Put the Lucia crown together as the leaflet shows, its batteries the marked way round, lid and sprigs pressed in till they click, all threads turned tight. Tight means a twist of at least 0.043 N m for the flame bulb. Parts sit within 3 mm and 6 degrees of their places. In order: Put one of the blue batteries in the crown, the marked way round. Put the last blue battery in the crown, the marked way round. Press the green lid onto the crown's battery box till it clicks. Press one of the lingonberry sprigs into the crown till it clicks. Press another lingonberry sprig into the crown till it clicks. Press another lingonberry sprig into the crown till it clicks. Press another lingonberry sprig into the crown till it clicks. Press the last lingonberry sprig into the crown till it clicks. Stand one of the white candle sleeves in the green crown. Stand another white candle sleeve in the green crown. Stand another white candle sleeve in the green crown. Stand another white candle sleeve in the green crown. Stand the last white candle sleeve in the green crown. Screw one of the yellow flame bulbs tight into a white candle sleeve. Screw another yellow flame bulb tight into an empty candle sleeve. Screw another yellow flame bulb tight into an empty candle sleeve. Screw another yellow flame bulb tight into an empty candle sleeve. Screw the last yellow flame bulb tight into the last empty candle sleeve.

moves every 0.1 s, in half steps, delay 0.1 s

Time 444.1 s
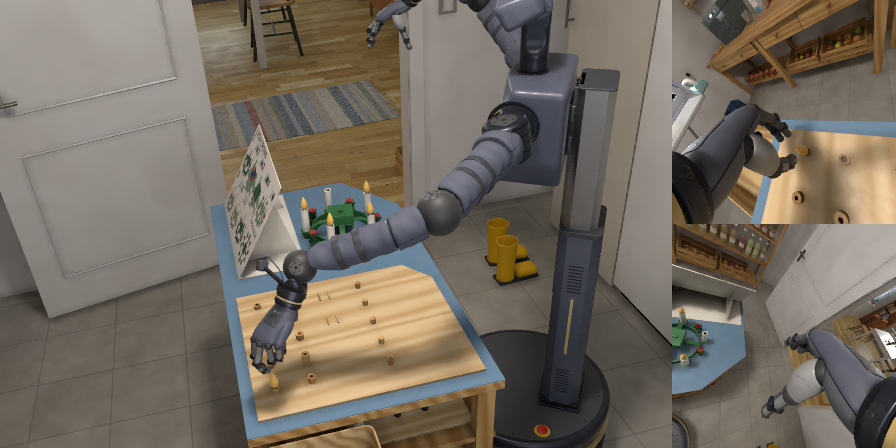C533 R530673750500600500407500536096t515488623i521606624m504606625r487607622l472604602e604657796 L448770530499600500564501577028t515475624i523432626m506432625r490460566l478461559e542698555

L496542499
L496546499
L498546500
L500540502t500498500i500502500m500502500
L500526500t500496499i500503499m500502499l501500500
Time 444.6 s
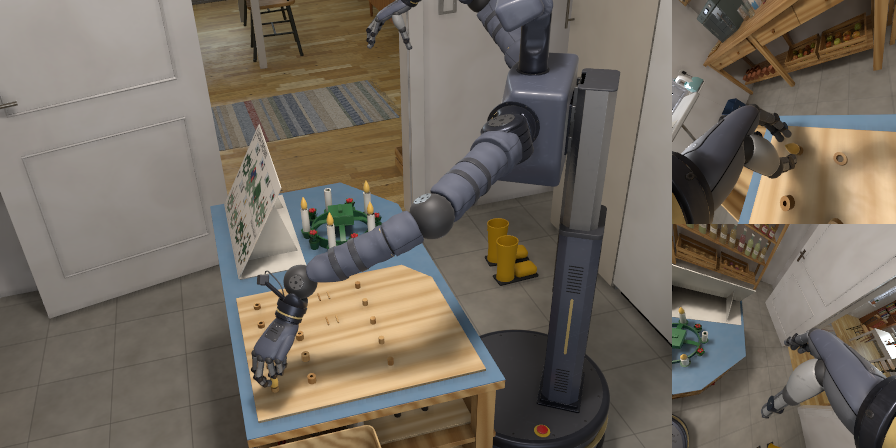C533 R530674750500600500407500536096t515488623i521606624m504606625r487607622l472604602e604657796 L448780530500600500564500577028t515475624i523432626m506432625r490460566l478461559e539702558

L500514500t500498500i500502500m500502500
Lt500497499i500503499m500502499
Lt500500501i500499500m500501500
Lt500497500i500502500m500501500
Lt500499501i500502501m500502501
Lt500496500i500504500m500504500
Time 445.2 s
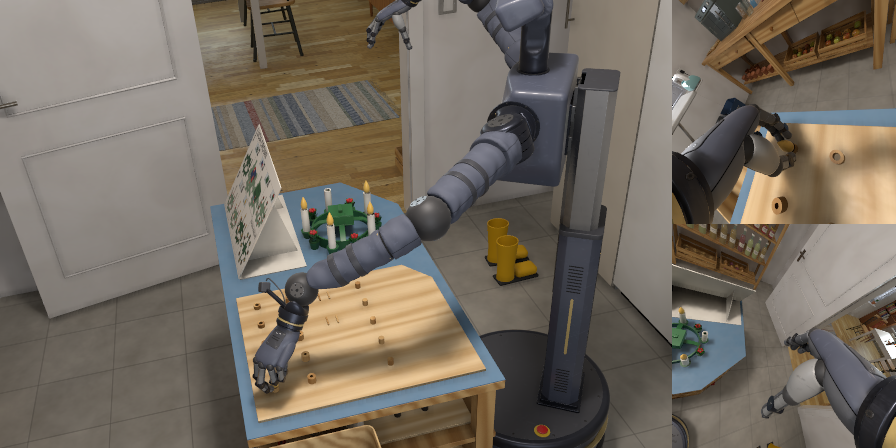C533 R530673750500600500407500536096t515488623i521606624m504606625r487607622l472604602e604657796 L448784530499600500564501577022t515471624i523435625m506435625r490460566l479461559e537703559

Lt500496500i500506500m500504500
Lt500495500i500506500m500505500
Lt500496500i500505500m500504500
Lt500501500i500500499m500502500
Lt500494498i500503499m500501499
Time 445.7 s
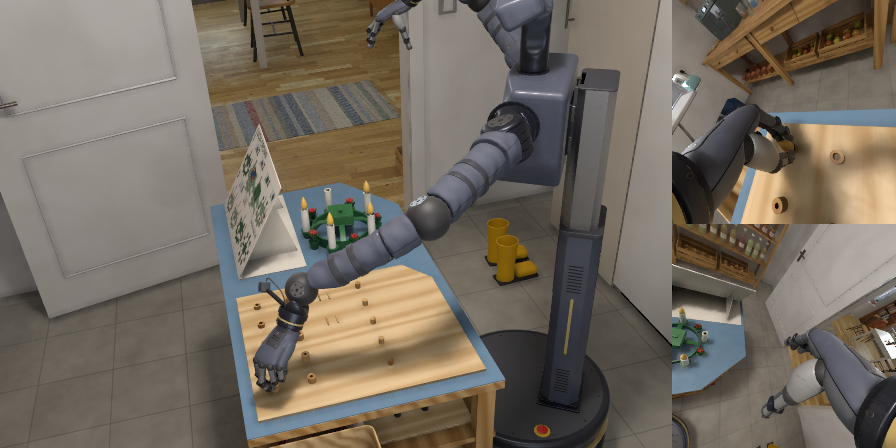C533 R530673750500600500407500536096t515488623i521606624m504606625r487607622l472604602e604657796 L448784530499600500564501577012t515468625i524441626m506440626r490460566l479461559e537703559

Lt501489496i499505498m500503498r500500497l500499498
Lt501487496i499506498m500504498l501500497
Lt501491497m500504498r500500497
Lr500500497l501500498
Lr500500497l500500498
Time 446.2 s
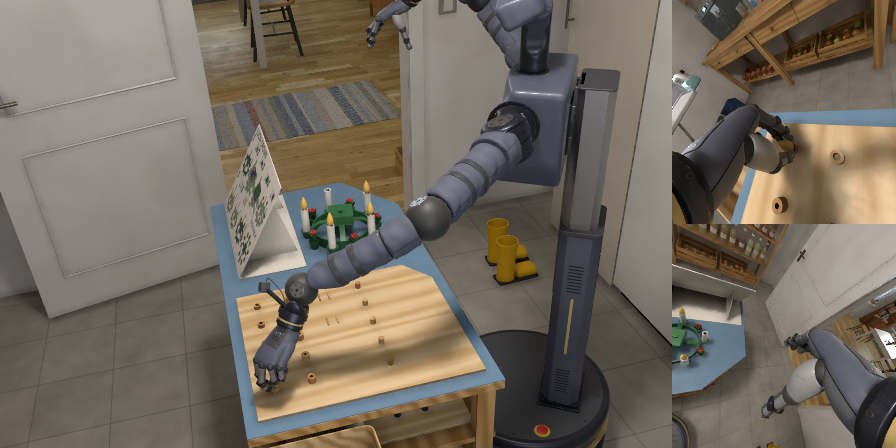C533 R530673750500600500407500536096t515488623i521606624m504606625r487607622l472604602e604657796 L448784530499600500564501577011t515466624i524442625m507440625r490460563l479461556e537703559

Lt501491498l500500498
Lr500500497l500500498
Lt501490497l500499498
L500492500r500499497l500499498
L500482502t501489497l500499498
